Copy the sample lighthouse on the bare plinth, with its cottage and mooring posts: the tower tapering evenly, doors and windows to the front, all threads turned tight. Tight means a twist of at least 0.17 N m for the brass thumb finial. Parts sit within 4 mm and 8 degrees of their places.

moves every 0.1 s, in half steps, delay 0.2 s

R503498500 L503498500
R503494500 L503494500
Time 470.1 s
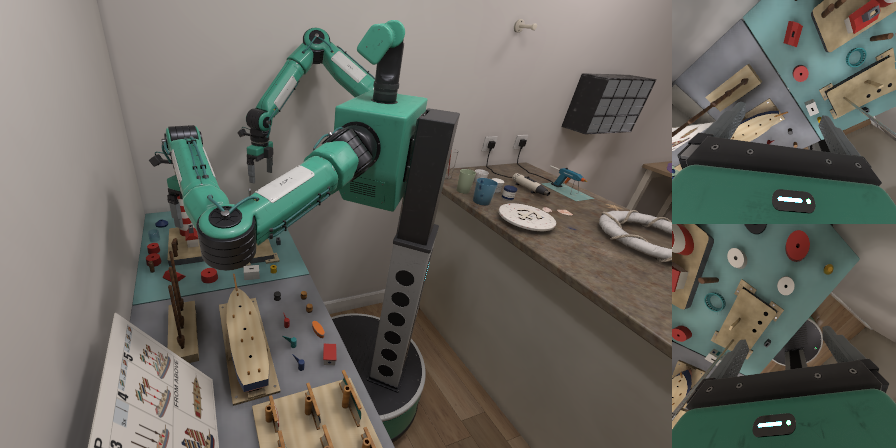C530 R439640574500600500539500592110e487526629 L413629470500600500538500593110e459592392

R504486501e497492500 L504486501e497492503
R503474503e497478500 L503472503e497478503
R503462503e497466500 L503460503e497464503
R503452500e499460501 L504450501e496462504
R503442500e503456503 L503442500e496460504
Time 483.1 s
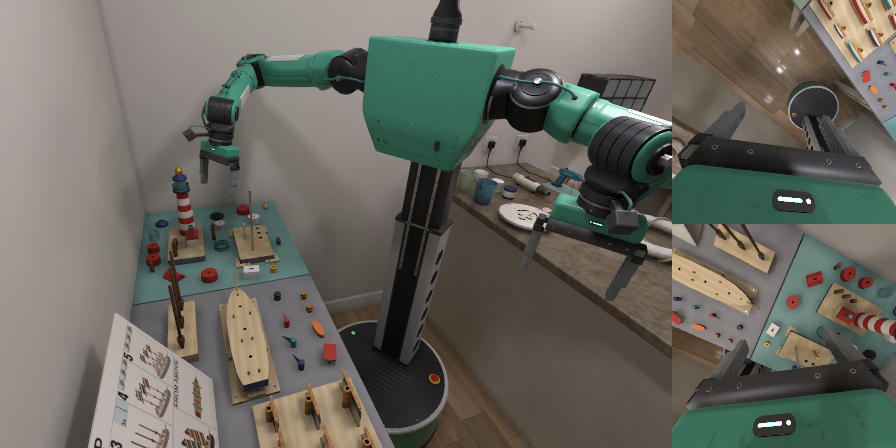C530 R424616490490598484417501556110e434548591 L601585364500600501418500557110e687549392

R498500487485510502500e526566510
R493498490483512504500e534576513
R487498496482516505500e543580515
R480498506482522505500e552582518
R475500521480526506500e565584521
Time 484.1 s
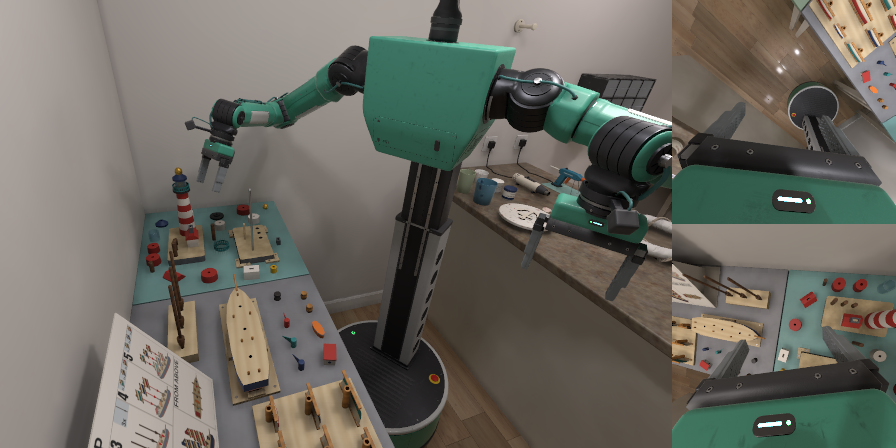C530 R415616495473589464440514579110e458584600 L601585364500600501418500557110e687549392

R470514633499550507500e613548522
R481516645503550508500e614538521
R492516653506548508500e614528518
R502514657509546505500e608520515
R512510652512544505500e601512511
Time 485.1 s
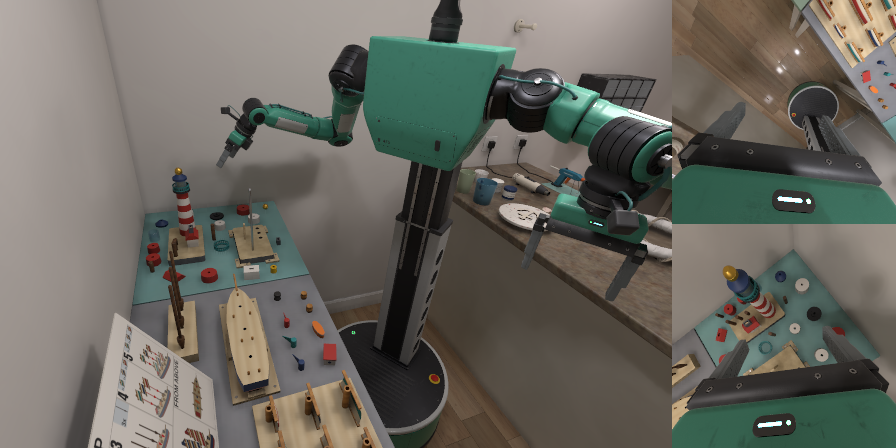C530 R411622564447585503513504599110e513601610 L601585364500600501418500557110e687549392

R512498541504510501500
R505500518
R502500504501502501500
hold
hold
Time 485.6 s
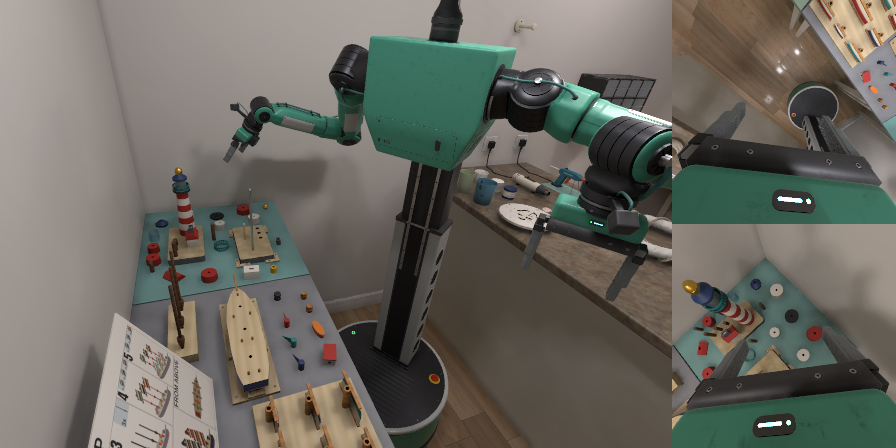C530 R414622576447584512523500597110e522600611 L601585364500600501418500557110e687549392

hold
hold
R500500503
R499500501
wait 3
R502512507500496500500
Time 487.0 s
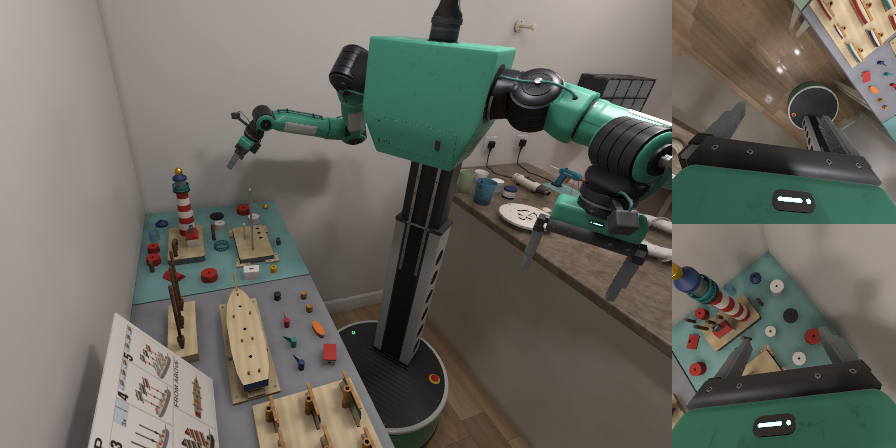C530 R414633580446584507512500599099e529598612 L601585364500600501418500557110e687549392

R507624558500456500495e511496500
R505622556500456500500e490494507
R506622552499460501497e471488517
R499608545500468500500e457490517
R496594534500474500500e455506502
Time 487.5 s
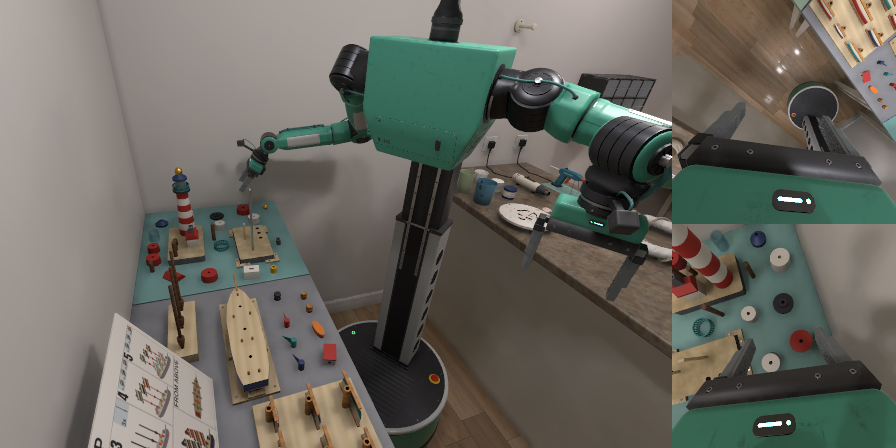C530 R415664594448584486474500597088e534597612 L601585364500600501418500557110e687549392

R491568516500484500500e463516493
R493542505
R497518500
R500504500
hold
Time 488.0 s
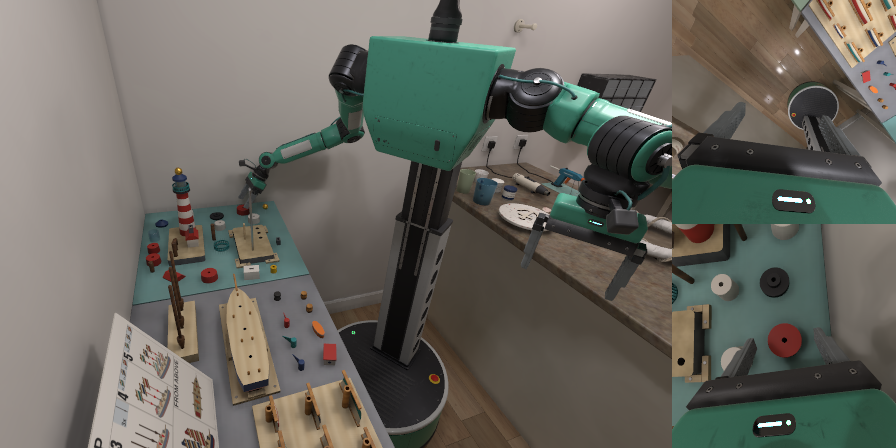C530 R414685601451584476456500590085e524598613 L601585364500600501418500557110e687549392

hold
R497506500500498500495
R496516499501498501488
R494526497
R497532497500500500497
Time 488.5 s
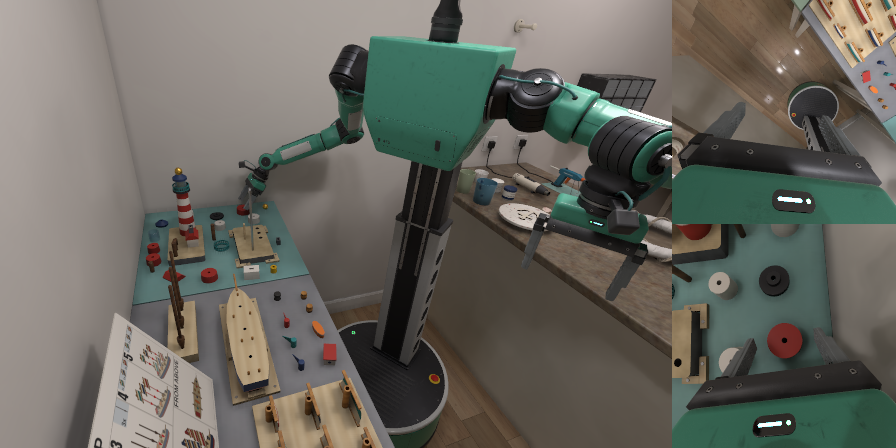C530 R414686601451584476456500590082e523598613 L601585364500600501418500557110e687549392

R497530497
R500522500
R501512501
hold
hold
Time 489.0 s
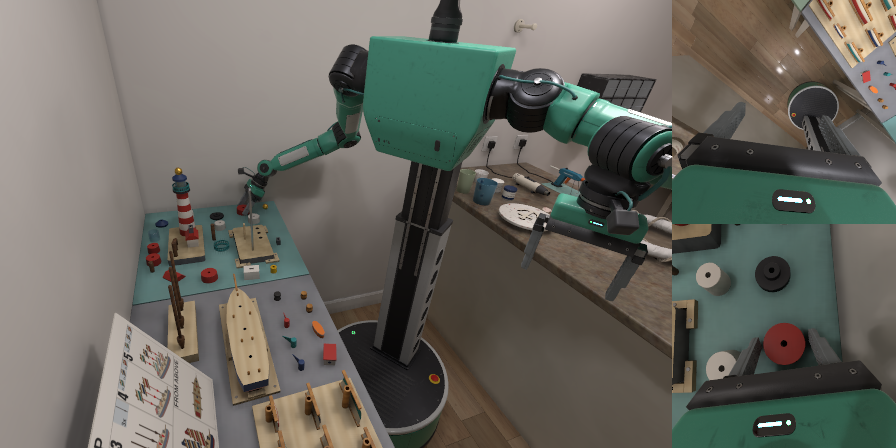C530 R413693600451584476455500589070e520602610 L601585364500600501418500557110e687549392

R500498503500500500481
hold
hold
hold
hold
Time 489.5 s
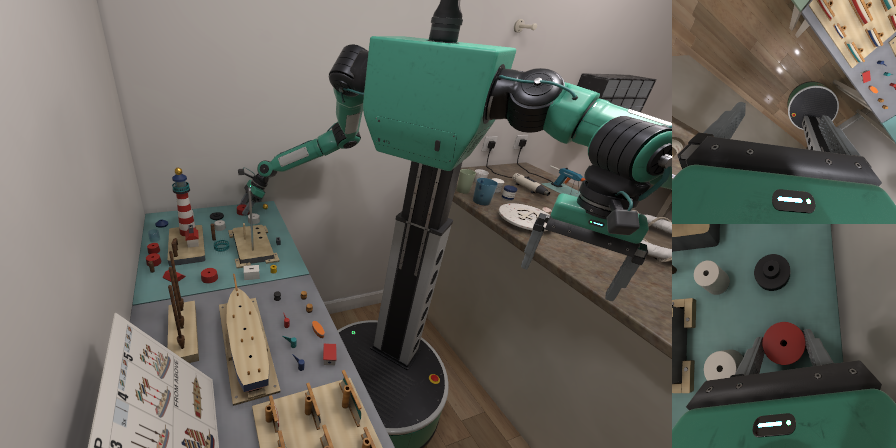C530 R413694600451584476455500589058e520602609 L601585364500600501418500557110e687549392

hold
R500488500
R501474499
R504448490500494500500
R508428477500488500500
R515414454500476500500
R524410430500466500500e525468520
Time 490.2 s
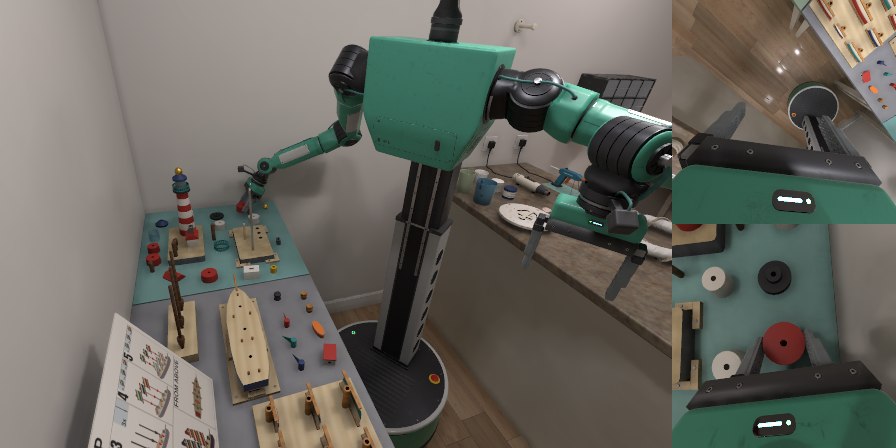C530 R413689599452584475454500589057e522600612 L601585364500600501418500557110e687549392

R528408414499458501500e528492502
R527410408497456500500e524506492
R529412407499454499500e515514487
R530412405500454500500e504510490
R530412405500454500500e495514490
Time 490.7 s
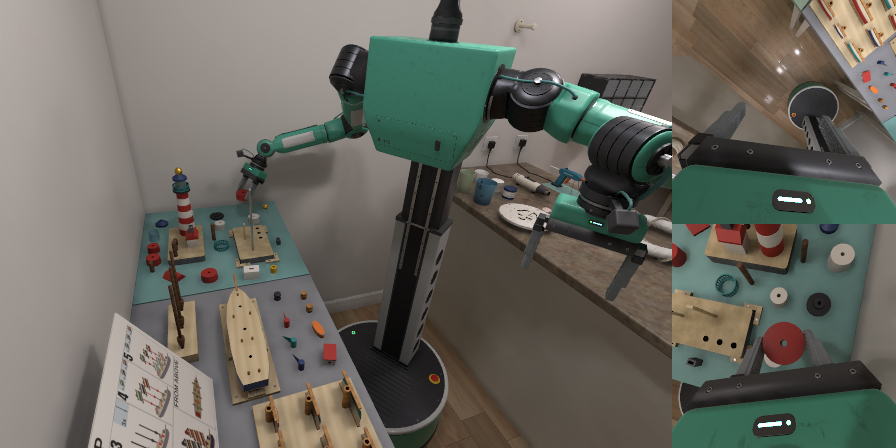C530 R419666581461584462430499572057e528594616 L601585364500600501418500557110e687549392

R530412408499454499500e480502504
R532412407497452500500e468498506
R532412407499452499500e459506500
R533414405499452499500e446504502
R533418405499452499500
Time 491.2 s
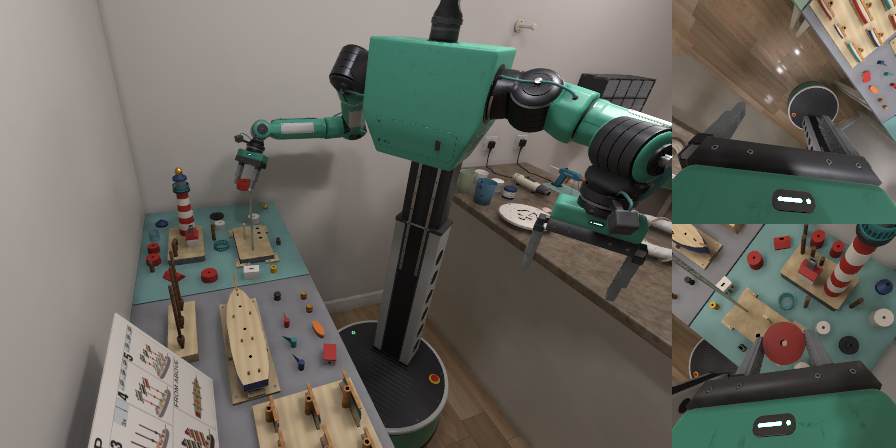C530 R427643557479584450407499538057e526595615 L601585364500600501418500557110e687549392

R535424399499448499500
R534434398499448499500
R533450405497450500500
R528468422497458500500
R521488448499472499500
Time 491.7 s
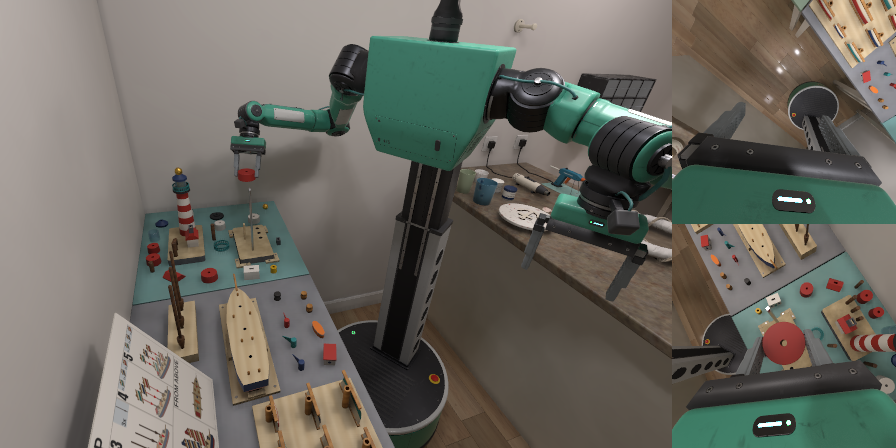C530 R436623532503584446400500495057e507592617 L601585364500600501418500557110e687549392

R513502471499484499500
R505506488
hold
hold
hold
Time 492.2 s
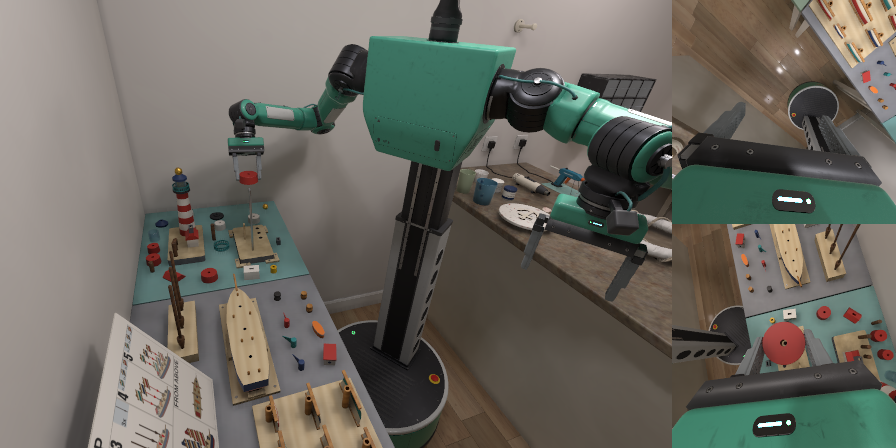C530 R440620519515584448404500472057e494591615 L601585364500600501418500557110e687549392

R501508501
R503516503
R503522503
R503524503
R501522501
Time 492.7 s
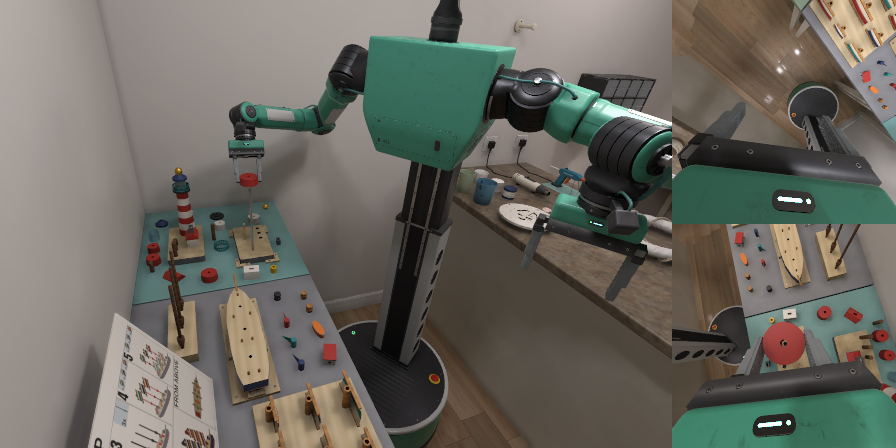C530 R440622519515584448404500472057e495592615 L601585364500600501418500557110e687549392

R500516503
R500518503
R501524501500502500500
R501538501500514500500
R500550503500530500500
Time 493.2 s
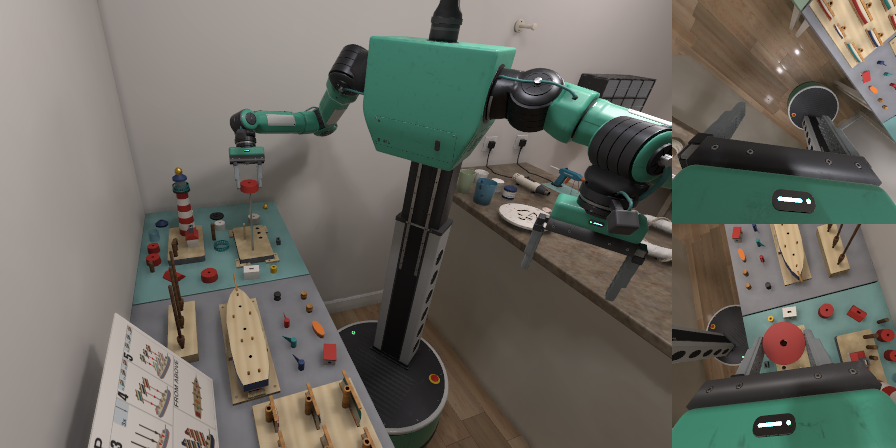C530 R441628519515584448404500472057e496593614 L601585364500600501418500557110e687549392

R499566501499548501500
R499576501500562503500e598554465
R497582503501570501500e608562447
R497586503500572500500e612564432
R497588503500574500500e613562416
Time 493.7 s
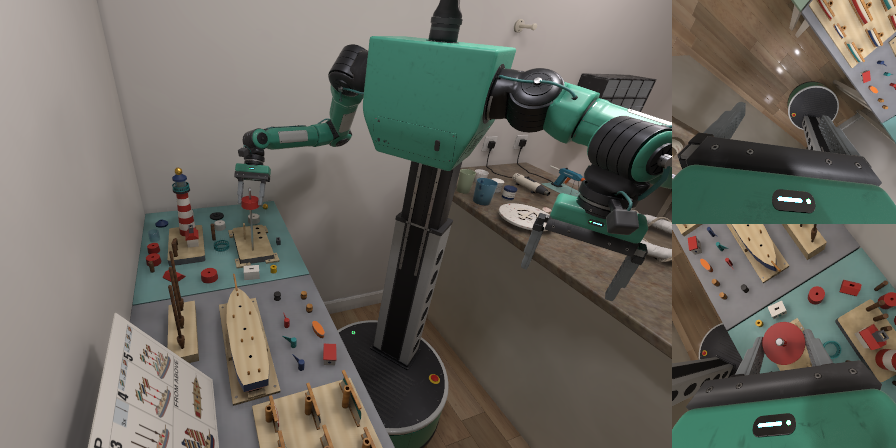C530 R440645519495584446400500510057e511601610 L601585364500600501418500557110e687549392

R499588504500574500500e612562396
R497586506500574500500e608558377
R497588506500570500500e596550366
R500586506501554501500e569536387
R502584504501534501500e542524416
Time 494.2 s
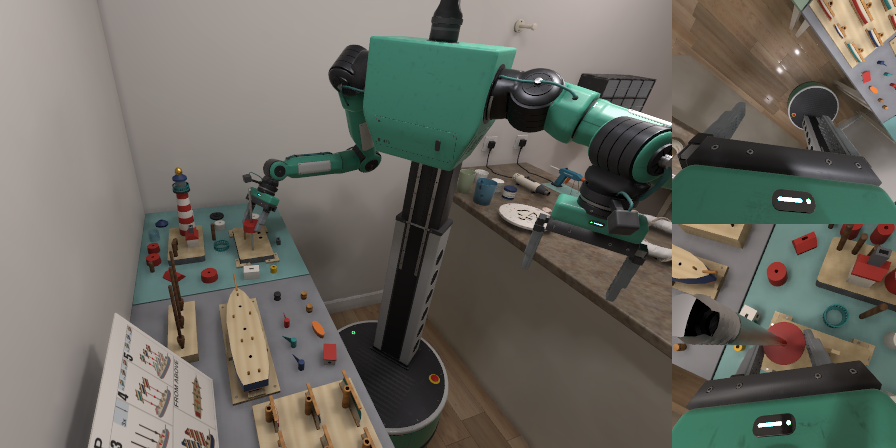C530 R439668519463584460427501569057e540617587 L601585364500600501418500557110e687549392

R502570504500516500500
R502556504
R502538504
R502524504
R502510504501500499500
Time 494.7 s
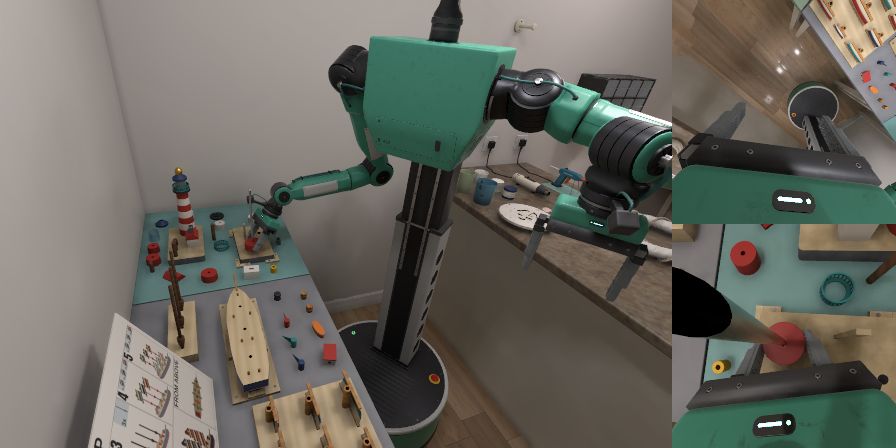C530 R439686519454583469444500583057e550623569 L601585364500600501418500557110e687549392

hold
hold
hold
R502500504499500499513
hold
hold
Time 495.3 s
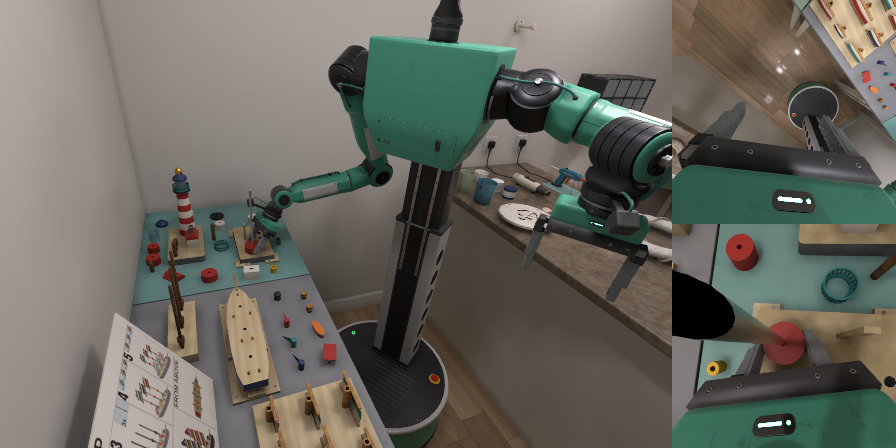C530 R439688519454584470444500583057e550623568 L601585364500600501418500557110e687549392

hold
hold
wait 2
R499488501
R500472503
R503448514
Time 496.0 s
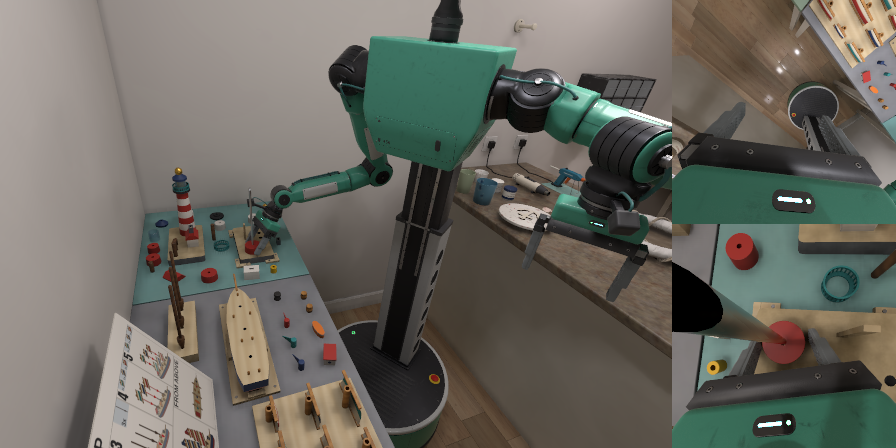C530 R440688520455584469444500583070e550623569 L601585364500600501418500557110e687549392

R508436532
R520454573500502500500
R530480609500504500500e537450566
R527498631500506500500e534442575
R513502634500506500500e520444576
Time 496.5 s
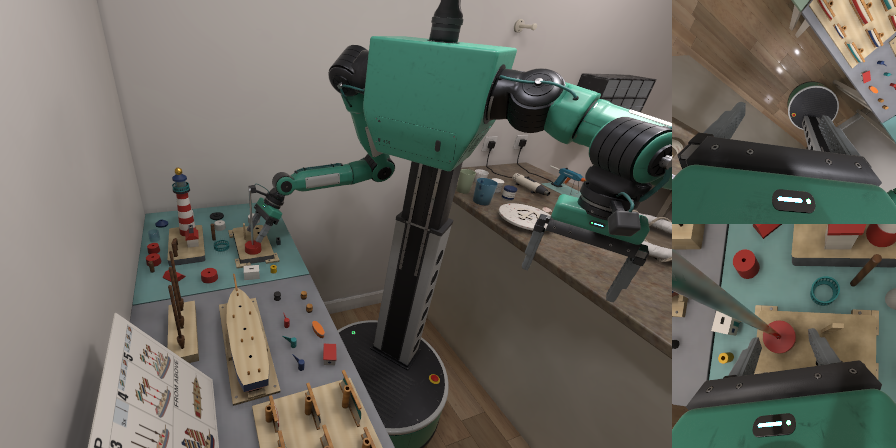C530 R442677526455584470445500583070e553619575 L601586364500600501418499557110e687549392

R487504632500508500500e493454572
R458504625500510500500e467468565
R431506613500510500500e441486555
R411508603500510500500e425500543
R399508595500512500500
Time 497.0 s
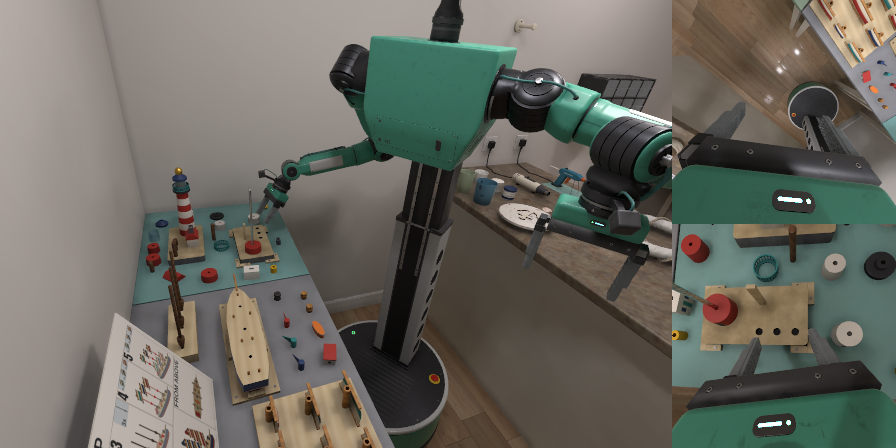C530 R441677560453584473450500587070e554606594 L601585364500600501418499557110e687549392

R397508588500512500500
R396508586500512500500
R395506585500514500500
R388506571501512501500
R381506556501512501504e386512493
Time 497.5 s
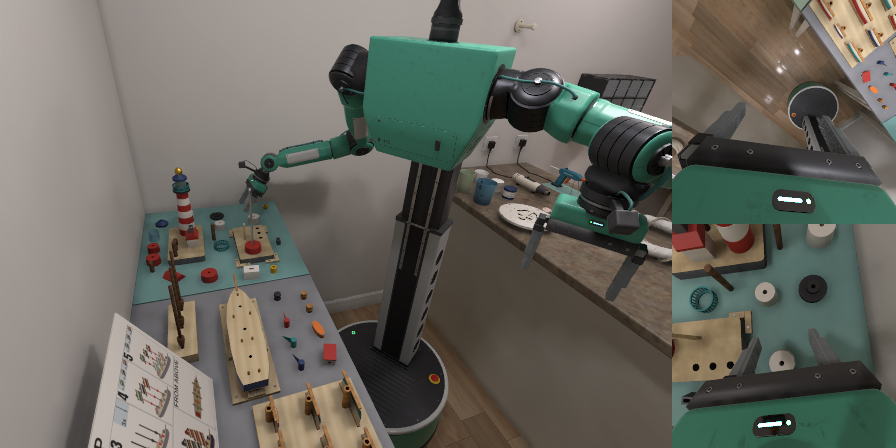C530 R416679584451584477459500591070e531606604 L601585364500600501418500557110e687549392

R375504526500510500500e380514479
R372504497501510499505
R374502468503508500500
R382502451501506501500
R399508450500504500500
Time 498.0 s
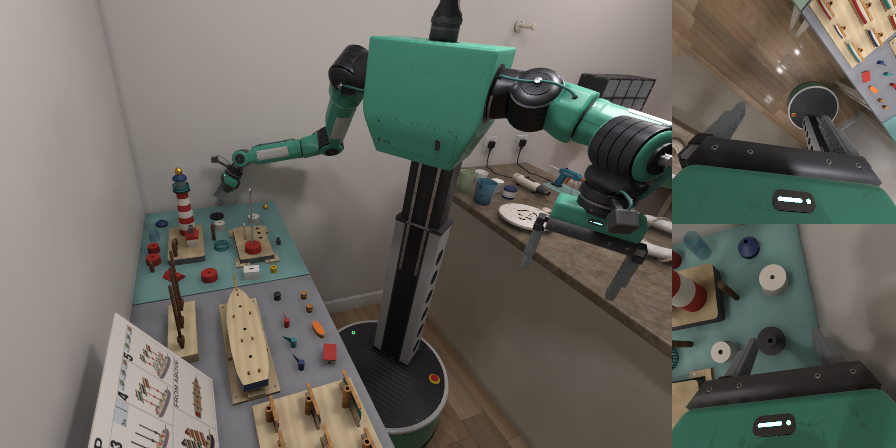C530 R384680594448584482468501595079e501609601 L601585364500600501418500557110e687549392

R419518458
R449524475500502500500
R474522487501502501503
R493514496
R499502499500500500500
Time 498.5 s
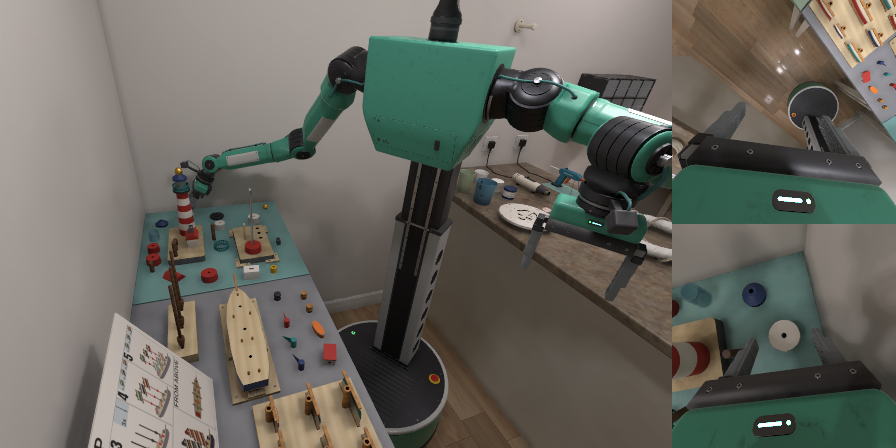C530 R359684583448584484472500596079e477609589 L600585364500600501418500557110e687549392

hold
hold
hold
hold
hold
hold
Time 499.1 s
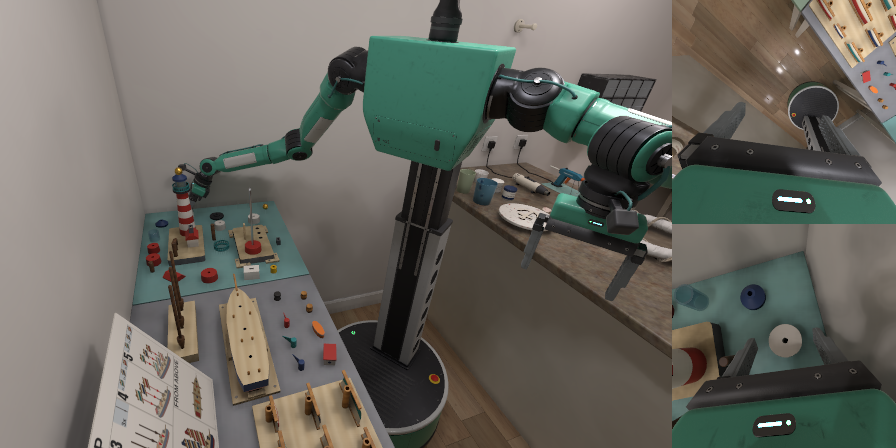C530 R358686583448584485472500596082e475610587 L601585364500600501418500557110e687549392

R503498500
hold
R503498500
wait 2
R499506501500500500495
R496514502500500500488
R496524502
R496530502500500500496
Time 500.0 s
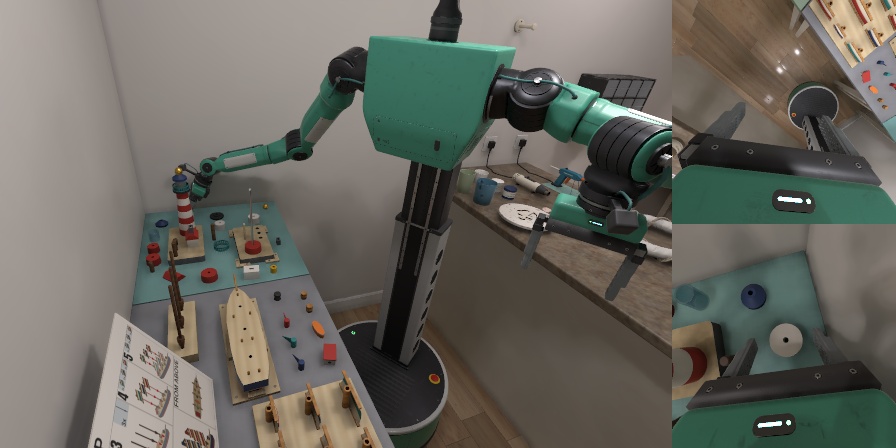C530 R358687582448584485472500596077e475610586 L601585364500600501418500557110e687549392

R499530501
R500520500
R501510501
hold
hold
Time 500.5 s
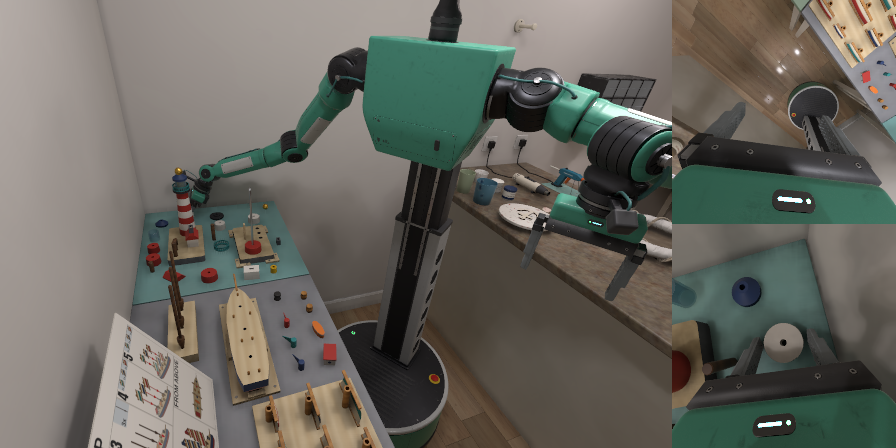C530 R357693583448584485472500596066e471610582 L601585364500600501418500557110e687549392

hold
R501498501500500500481
hold
hold
hold
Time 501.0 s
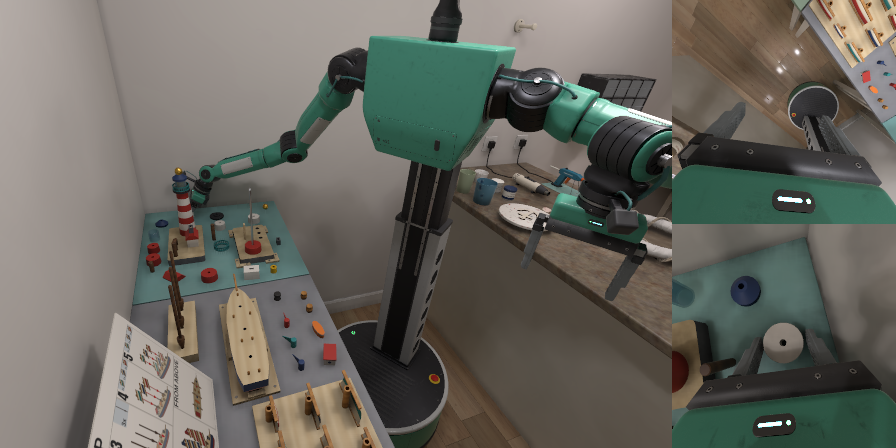C530 R357694583448584485472500596056e470610582 L601585364500600501418500557110e687549392

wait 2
R503484500499500501504
R506468497499498501500
R515442489500492500500
R527418479500484500500
R551406460500468500500
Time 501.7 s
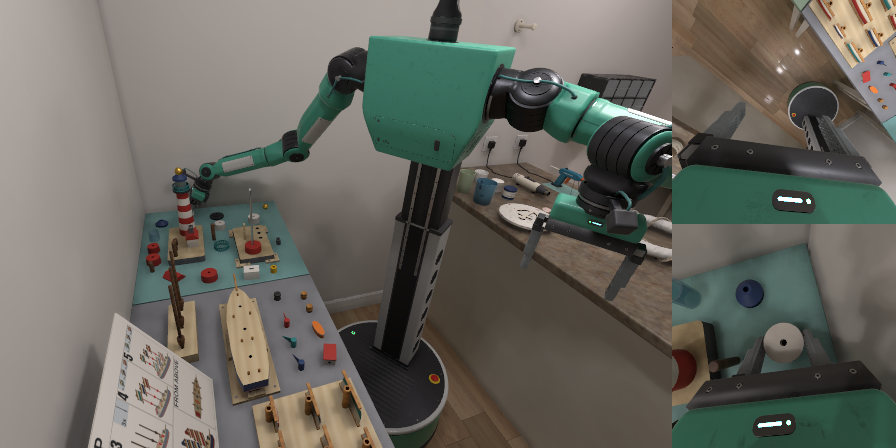C530 R358690582448584484471500596055e472610584 L601585364500600501418500557110e687549392

R573404442499454501500
R586406430499448501500
R590408426500446500500
R590408426500444500500
R592410427499442499500
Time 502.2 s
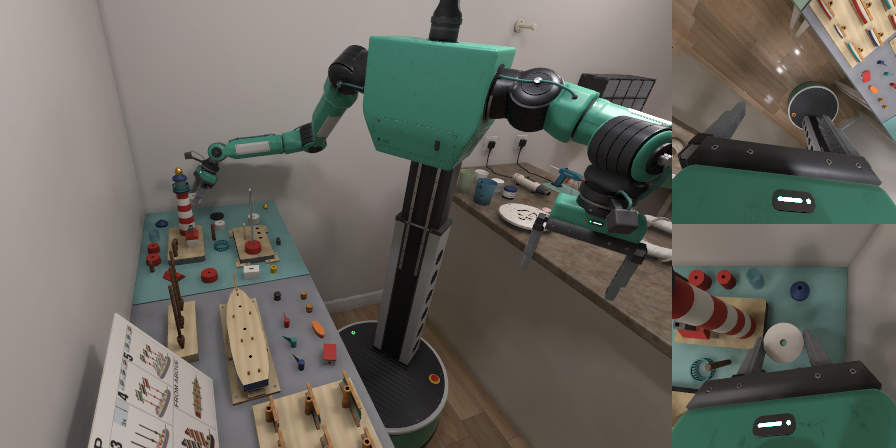C530 R372669571454584470445499583055e487606599 L601585364500600501418500557110e687549392

R593414428499442499500
R596416425499442499500
R600420424499440499500e512470528
R602426422499438499500e505472524
R604430422499436499500
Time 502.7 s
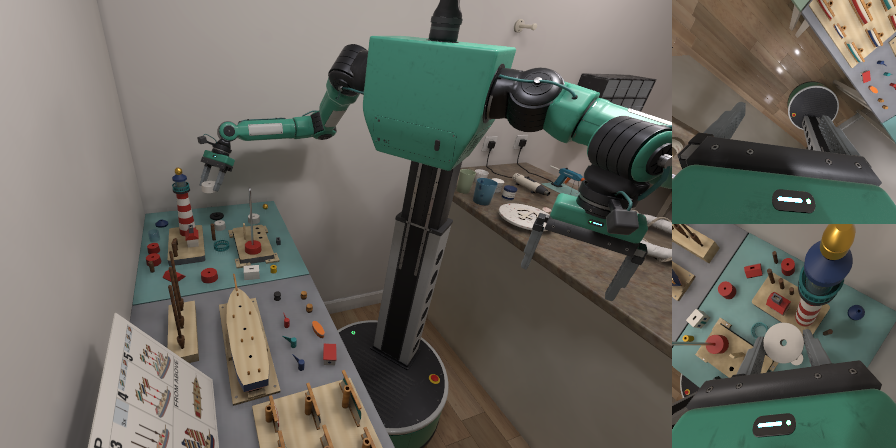C530 R398644550477584451409499542055e496596612 L601585364500600501418500557110e687549392

R607432422499436499500
R609436423499436499500
R607440425499436499500
R598446432499440499500
R583456443499450499500
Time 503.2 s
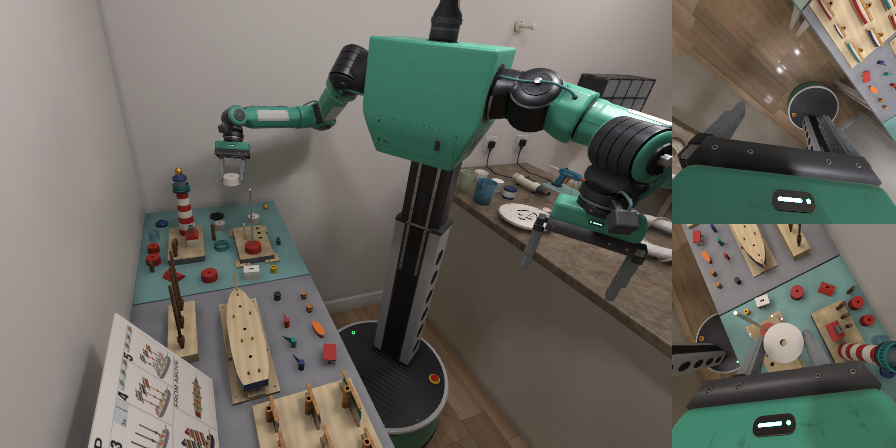C530 R425627530506584446401500488055e495588618 L601585364500600501418500557110e687549392

R558478461499464499500
R533498479499480499500
R515504492499490499500
R506502500
hold
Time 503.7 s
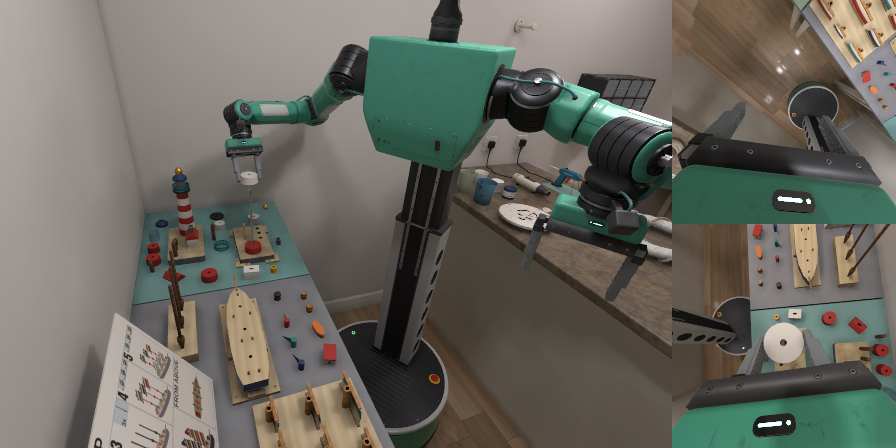C530 R441621519524584451410500456055e487584618 L601585364500600501418500557110e687549392

hold
R499508501
R499518501
R499522501
R499522501
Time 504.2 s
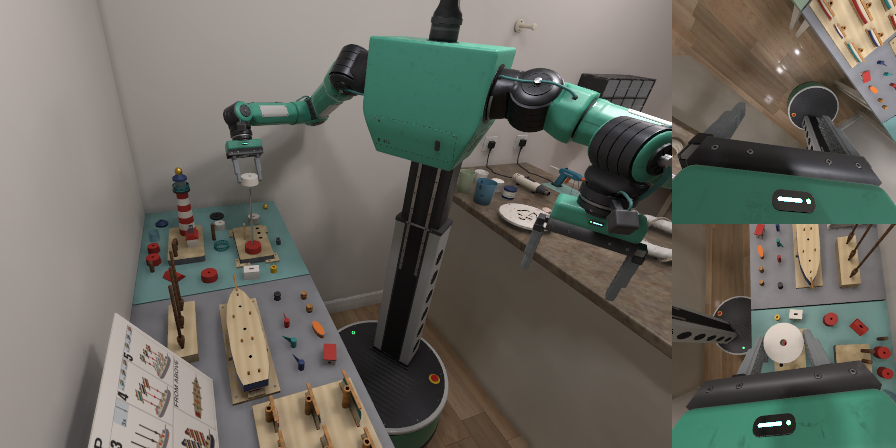C530 R441622519525584451411500455055e487584617 L601585364500600501418500557110e687549392

R500518500501500501500
R501516501
R501526501
R501544501
R499564501
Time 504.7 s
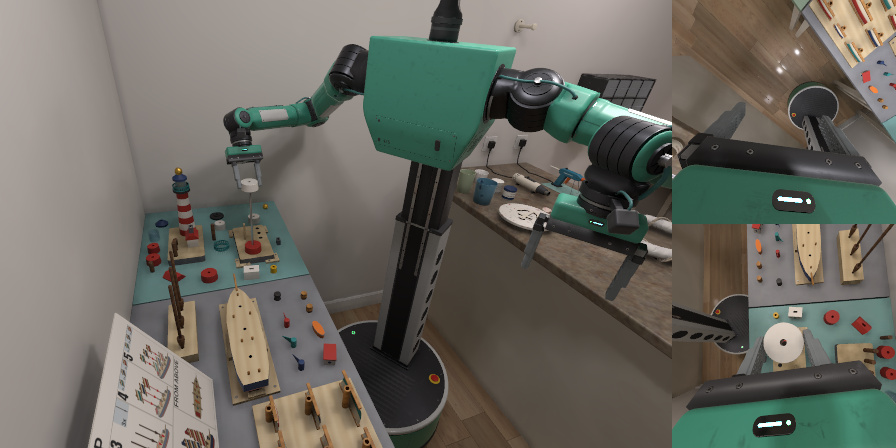C530 R441627519524584452411500455055e487585617 L601585364500600501418500557110e687549392

R501584501
R503596500
R501598501
R501600501
R501602501
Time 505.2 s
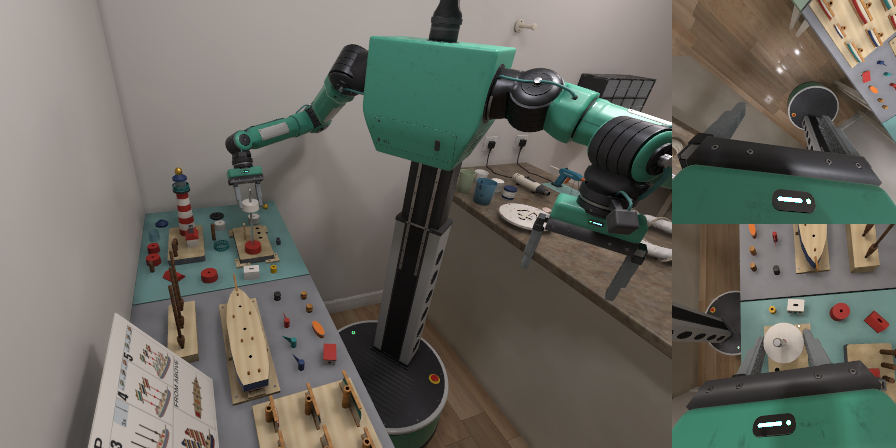C530 R441648519525584452411501455055e490590615 L601585364500600501418500557110e687549392

R501600501
R501596501
R501582501501502501500
R501562501
R501540501
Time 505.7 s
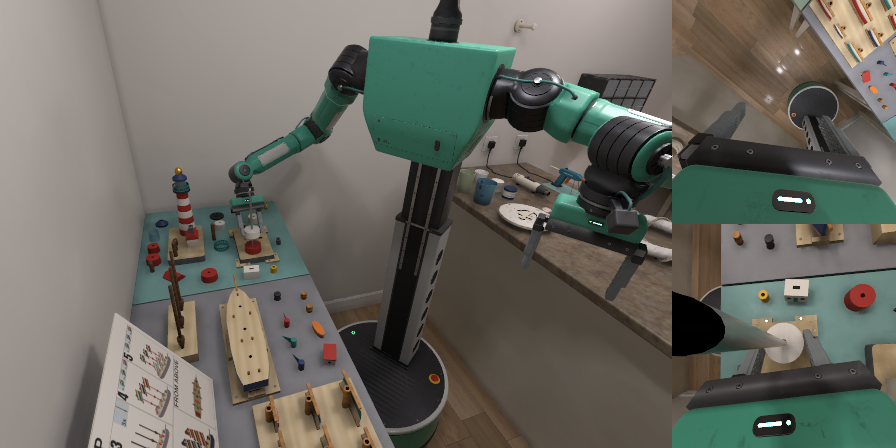C530 R441674519525584452411500455055e491599608 L601585364500600501418500557110e687549392

R500524503
R500510503
hold
hold
hold
R500500500500500500512
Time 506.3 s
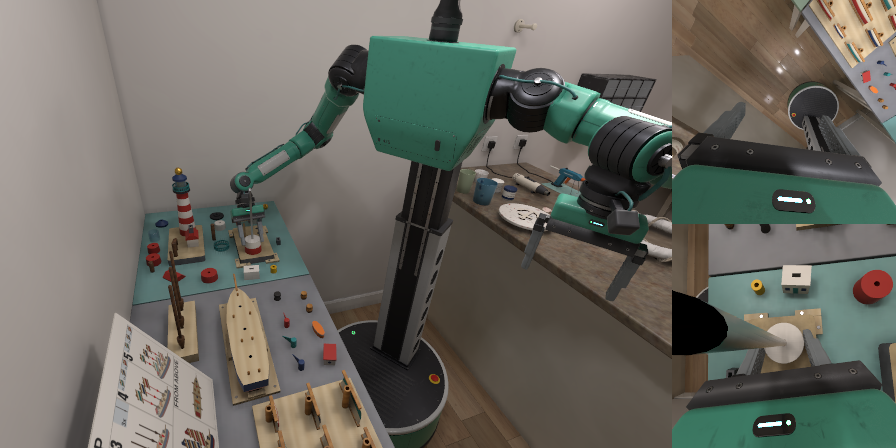C530 R441682519524584452410501456055e492602605 L601585364500600501418500557110e687549392

hold
hold
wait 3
R498490509
R494480519
R486464533
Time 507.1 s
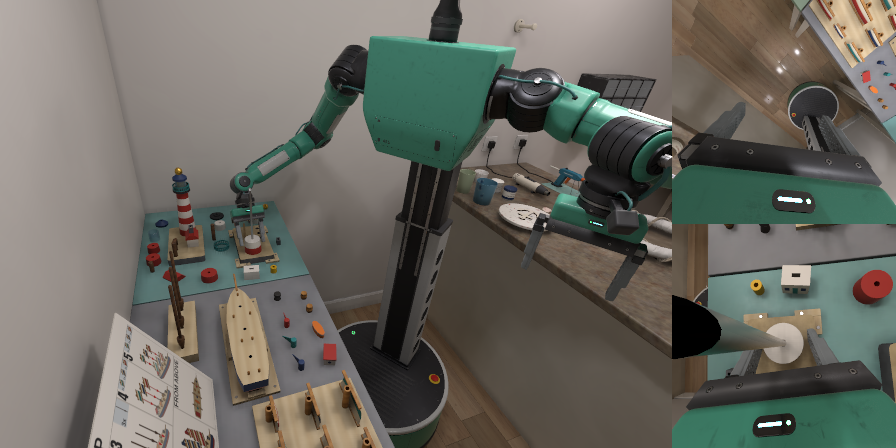C530 R441682519524584452410501456067e492603605 L601585364500600501418500557110e687549392

R478454542
R452458529500502500500
R425472504497506500500
R404494471497508500500
R399514445500510500503
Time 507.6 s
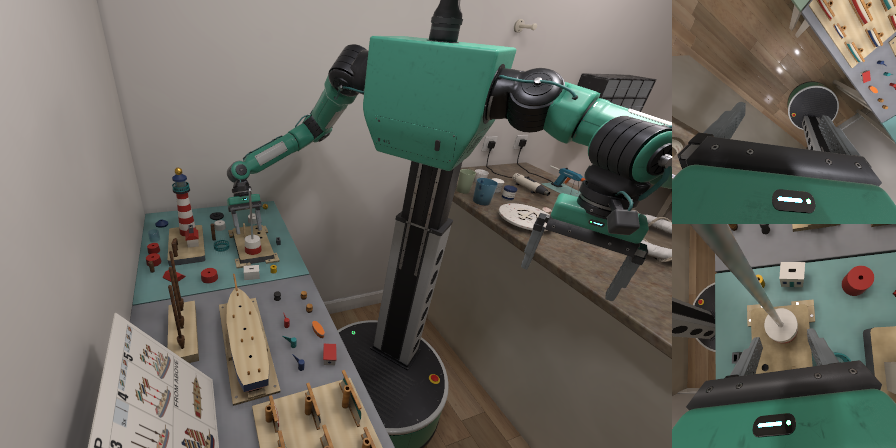C530 R435673526524584452410500456067e490597609 L601585364500600501418500557110e687549392

R409522419500512500500
R432522402500514500505
R463522390501512501500
R487522384501512501503
R499528398499510501500e490542425
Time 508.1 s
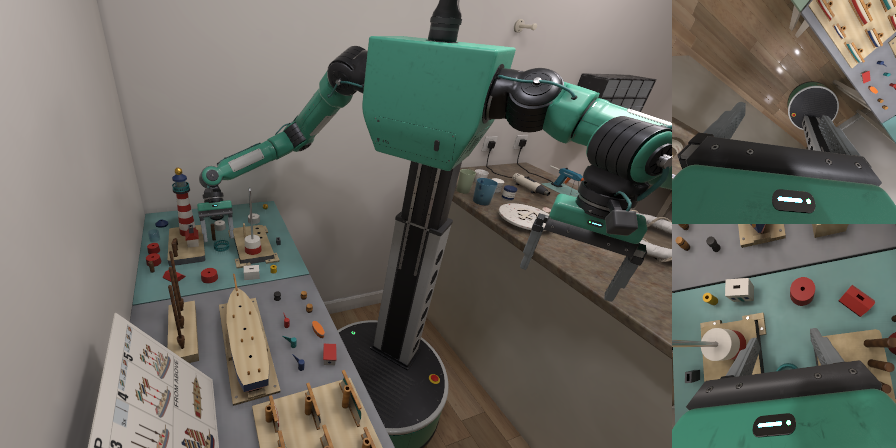C530 R412676510520584449406501465075e473604592 L600585364500600501418500557110e687549392

R504532419499506501500e499538434
R505530447
R505524474501502501500
R504514493
hold
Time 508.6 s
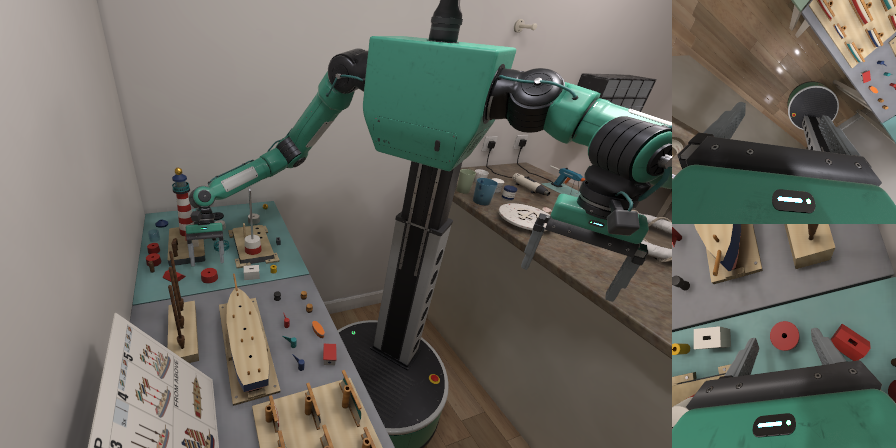C530 R411684486516584448404500471078e469613575 L601585364500600501418500557110e687549392

hold
hold
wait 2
R499498501
hold
R500498503
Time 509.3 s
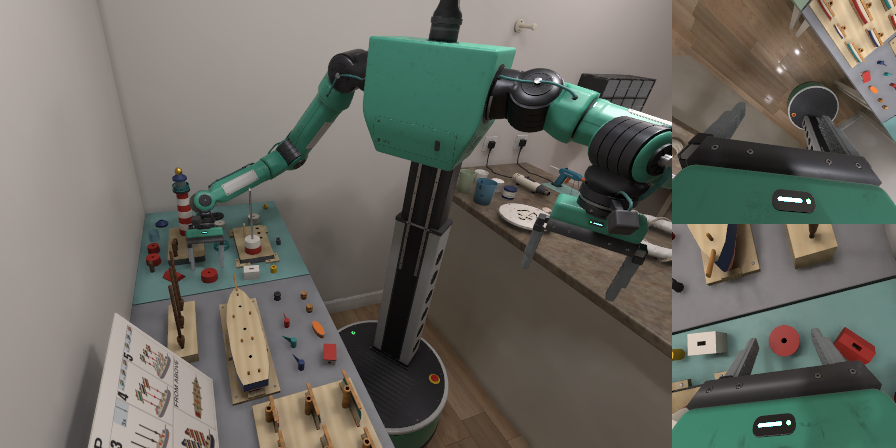C530 R411686485515584448404500472078e470614573 L601585364500600501418500557110e687549392

hold
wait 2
R501506499497500500496
R504516496497500500488
R507526495
R506532497500500500497
